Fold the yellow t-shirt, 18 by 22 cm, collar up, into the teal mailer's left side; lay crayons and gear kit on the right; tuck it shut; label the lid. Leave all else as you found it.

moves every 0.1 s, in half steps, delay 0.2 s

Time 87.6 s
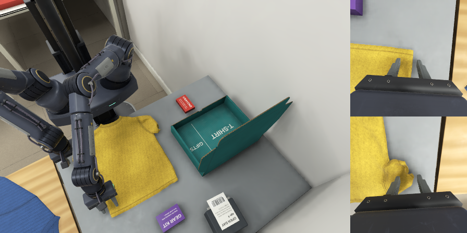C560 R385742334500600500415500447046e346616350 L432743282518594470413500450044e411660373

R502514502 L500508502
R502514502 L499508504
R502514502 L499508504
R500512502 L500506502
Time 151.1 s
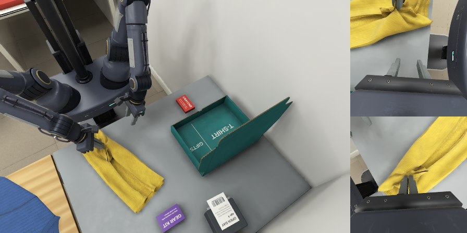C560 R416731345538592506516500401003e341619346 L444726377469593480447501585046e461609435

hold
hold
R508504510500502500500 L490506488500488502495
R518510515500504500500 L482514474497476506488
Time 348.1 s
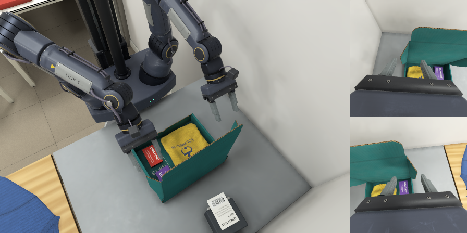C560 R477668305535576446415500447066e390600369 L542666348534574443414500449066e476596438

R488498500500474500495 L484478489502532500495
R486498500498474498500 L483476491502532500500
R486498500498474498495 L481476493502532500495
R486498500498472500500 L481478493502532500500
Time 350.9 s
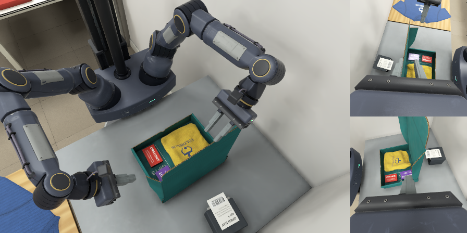C560 R465673294563571533546501411000e383620340 L523649318449577462441500581030e509613406

hold
R499498504498500500500 L497496504498500500500
hold
R502498502500500500500 L500500502
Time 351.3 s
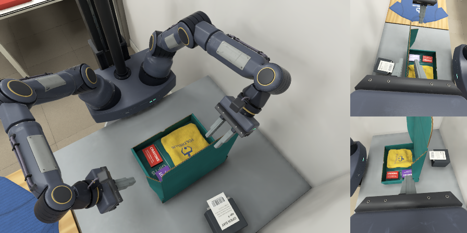C560 R465674293559571539555500416000e386625335 L523649315446577465445500583030e512619400

L502502502500500500497
L501510504
L499522504
L497526504
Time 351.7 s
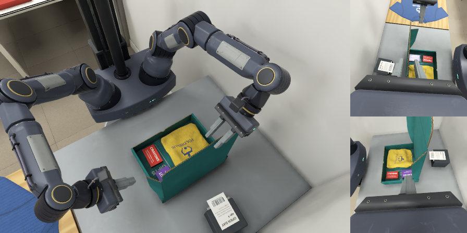C560 R465674293559571539555500416000e386625335 L523650314447577465445500583030e512619400

L499526504500500500495
L502526502
L502526502500500500497
L500526502
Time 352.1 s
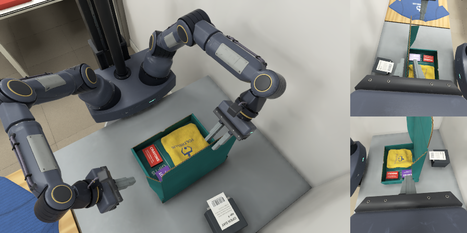C560 R465674293559571539555500416000e386624335 L523655315446577465445500583023e511618401

L499524504e493502495
L499516504
hold
hold
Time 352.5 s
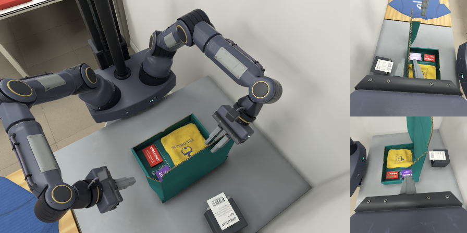C560 R465674293559571539555500416000e386625335 L523661315446577465445500583020e511617401

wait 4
L502498502
hold
L499498504
L499498504
L499498504500500500497
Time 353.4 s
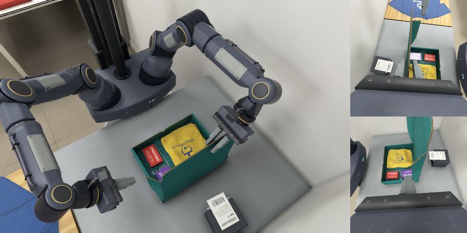C560 R465674292559571539555500416000e386625335 L523661315446577465445500583020e510618400

hold
hold
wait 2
L500498502500500500497
hold
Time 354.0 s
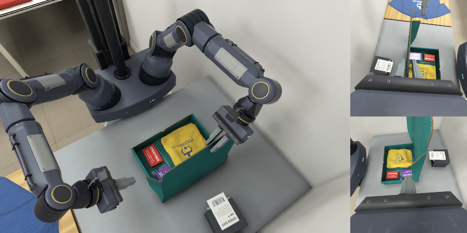C560 R465674293559571539555500416000e386625335 L523661315446577465445500583017e510617400

L500500502500500500497
hold
L501498504498500500497
hold
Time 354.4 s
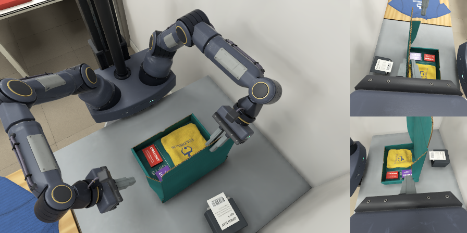C560 R465674293559571539555500416000e386625335 L523661315446577465445500583011e510618400

L499498504500500500500
hold
hold
hold
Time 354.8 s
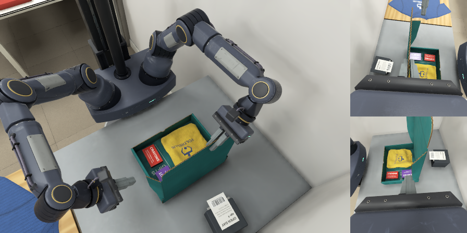C560 R465674293559571539555500416000e386625335 L524661315446577464445500583006e510617401

Le508502499
Le521502508
Le530502514
L502498502e532504516
Le532506514
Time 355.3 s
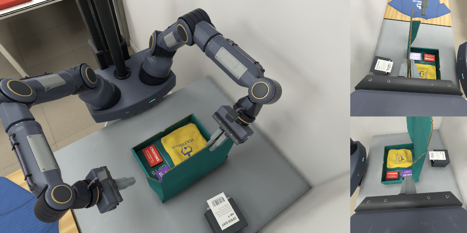C560 R465674292559571539555500416000e386624335 L523661315446577465445500583006e512617402

Le532508514
Le532510512
Le530512512
Le531514510
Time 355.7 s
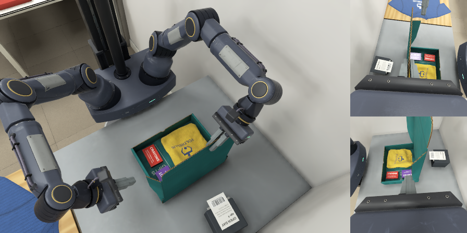C560 R465674293559571539555500416000e386624335 L523661315446577465445500583006e519618405

Le531514510
R500498502 Le529516507
Le530518505
Le530520505
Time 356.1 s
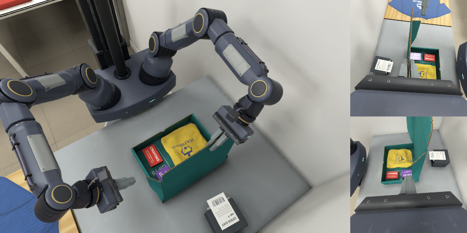C560 R465674293559571539555500416000e386624335 L524661315446577465445500583006e525620408

Le530520505
Le528524503
Le526524503
L499500504491500494500
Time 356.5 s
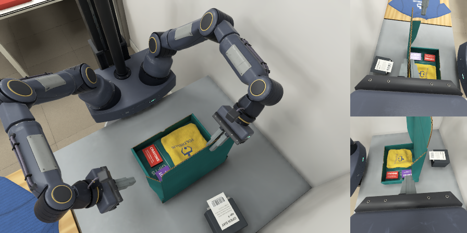C560 R465674292559571539555500416000e386624335 L523661315446577465445500583006e532623410

L499498504480500486500e513484541
L497496506473500481500
L497498506473500481500
L497498506471500481497
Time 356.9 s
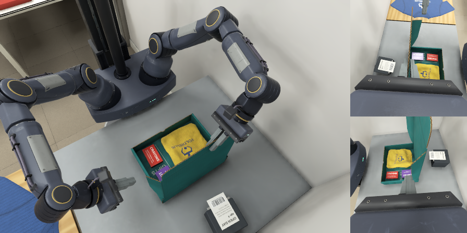C560 R465674292559571539555500416000e386624335 L523661315450577459445509583006e536624416

L497498508469500480500
L497500508469500480497
L497500508471500481506
L499500506471500481500
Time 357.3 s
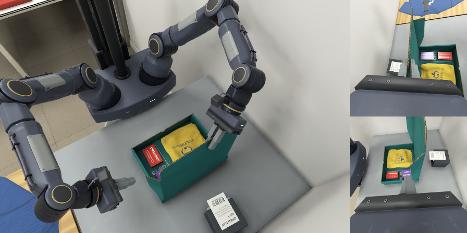C560 R465674292559571539555500416000e386624335 L523661316461572443448534579009e536618427

L497500506469498480500
L497500506469498480500
L497502506469500480500
L499504504469500480500
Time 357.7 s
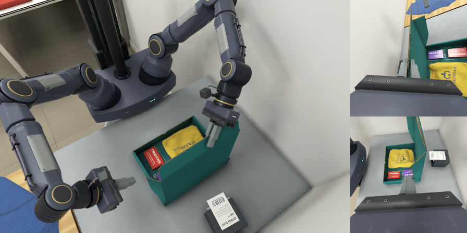C560 R465674292559571539555500416000e386624334 L522662317470564429455556569009e535614437

L499504504471500483500
L497506504471500483500
L497506504469500480500
L497506504469500480500
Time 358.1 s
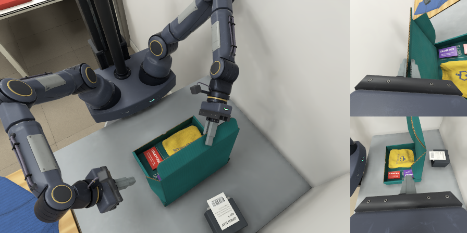C560 R465674293559571539555500416000e386625334 L521662318478551417464575555010e536614443

L500506502471500483500
L500508502471500483500
L500498502500500500500
hold
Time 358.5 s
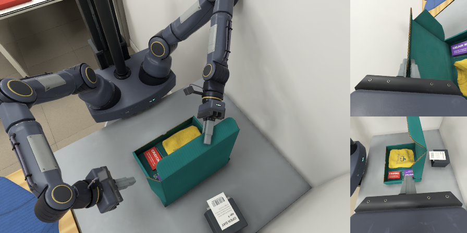C560 R465674293559571539555500416000e386625334 L521663319485535408476590538009e541617447

hold
hold
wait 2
L500500502499492496500
L500500502499484494500
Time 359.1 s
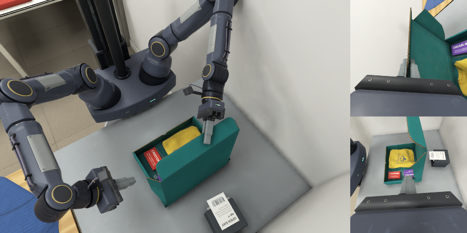C560 R465674292559571539555500416000e386625334 L521663319485536408476589539009e540617447

L498500502499482492500
L498498500500480490500
L500498500500480490500
L500496502499482492500
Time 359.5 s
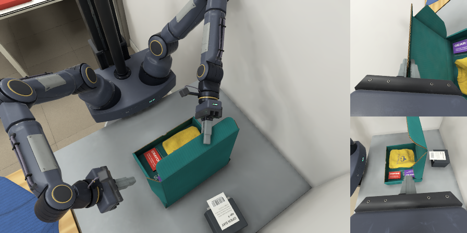C560 R465674293559571539555500416000e386624334 L521664319494537407476590537009e531610445

L501496504499486494500
hold
L502498502
hold
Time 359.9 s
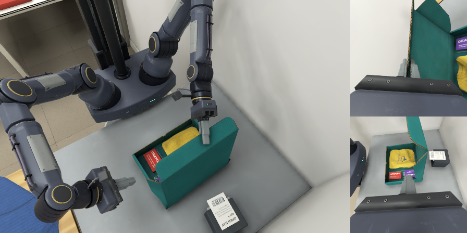C560 R465674292559571539555500416000e386625334 L521663319507538408476590535009e518603441

hold
hold
L500498502499492496500
L500498502501484492500
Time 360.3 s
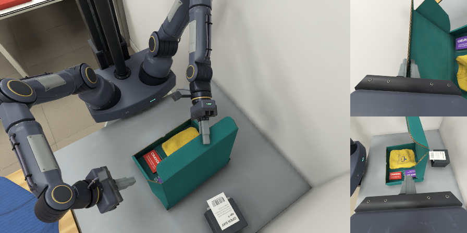C560 R465674292559571539555500416000e386625334 L521663319507538408476590535009e517602441

L498496502504482491500
L500498500504482491500
L502498500504480491500
L502498502502480490500
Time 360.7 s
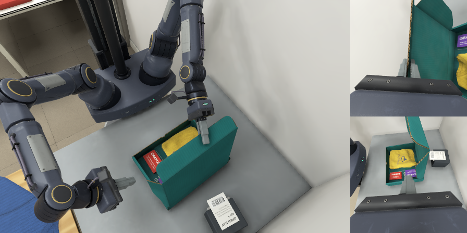C560 R465674292559571539555500416000e386624334 L521663319518540410476590535009e509599439

hold
hold
L502498502500498498500
hold
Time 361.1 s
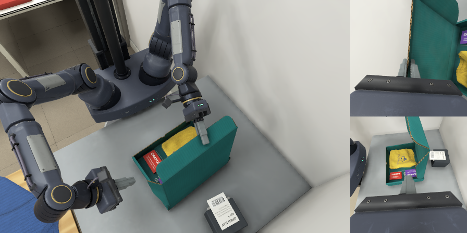C560 R465674292559571539555500416000e386625334 L521663319528540413476591534009e498597436

hold
hold
L499498504496498497497
L497500504496498499500
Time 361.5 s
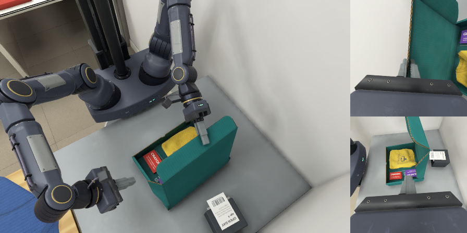C560 R465674292559571539555500416000e386625334 L521663319529541413476591535009e497597435

L497502504496500499500
L499502504496500499497
L499500504
L497502504496500499500
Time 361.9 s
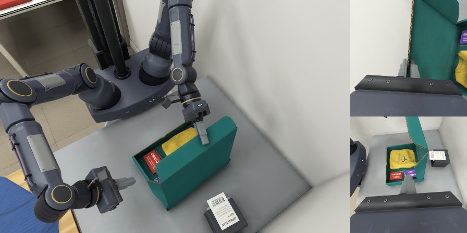C560 R465674292559571539555500416000e386625334 L520664319529540413476591533008e498597436

L499502504496500499497
L500500502
L500500502500500498497
hold
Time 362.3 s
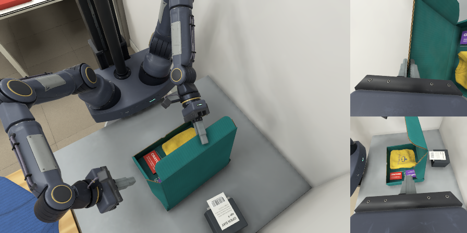C560 R465674292559571539555500416000e386625334 L520665319529538412475591532005e500597436

L500494502
L502494502496498499500
L502496502496498499497
hold
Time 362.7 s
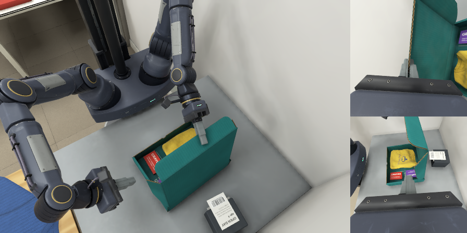C560 R465674292559571539555500416000e386625334 L520665319528539413476591533003e499597435

hold
L502498502488500490500
L501500504477500482500
L499502504471502479500
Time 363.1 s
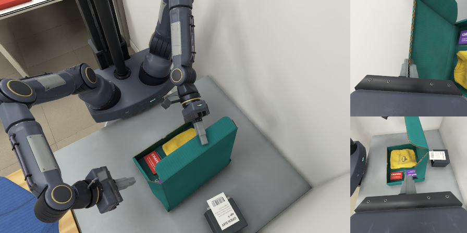C560 R465674292559571539555500416000e386625334 L520665319529538412476592532003e499597435

L497502504471502479500e525516462
L498502502471502481500
L500502502471502481500
L500502502471502481500
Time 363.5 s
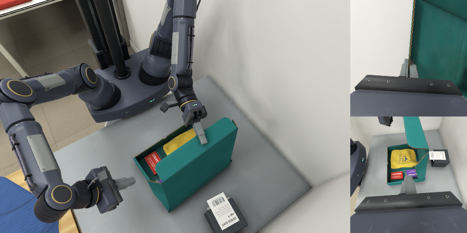C560 R465674292559571539555500416000e386624334 L520666320533516407490599514003e505600430

L499502504473502481500
L499500504482500489500
hold
L502496502496500499500
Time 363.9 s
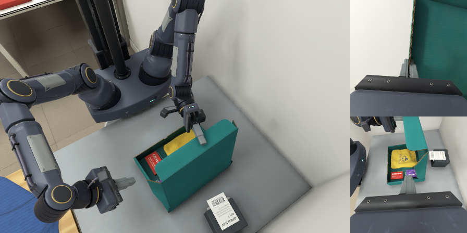C560 R465674292559571539555500416000e386624334 L520667320532495405503600496003e506604419

hold
hold
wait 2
L502498502485500491500
L502502502475500483500
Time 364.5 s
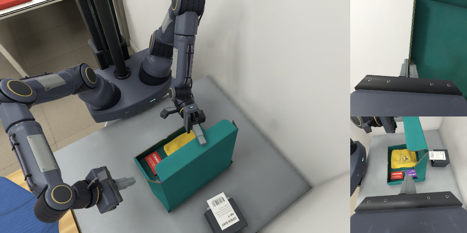C560 R465674292559571539555500416000e386624334 L520667320532494406504600495003e507605417

L502504502471502483500
L502502502469502482500
L502502502469502482500
L500504502470502485500
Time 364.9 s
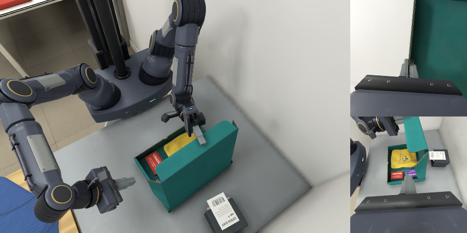C560 R465674292559571539555500416000e386624334 L520668320531479407513597482003e507610408

L502500502479500490500
hold
hold
hold
